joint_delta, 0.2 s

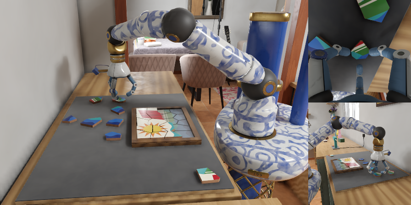R joints 50 53 -66 82 48 77 55, 77 -525 34, 0 1 -100, -100 -9 0, 49, tips 0 -33 134, 28 16 134, -28 17 134. Torso joints 468. Base. Camera 941 0 407, -85 -37 -37, -39 92 0

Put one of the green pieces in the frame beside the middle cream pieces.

R507505505495506492496500t500499500i500500500m500500500
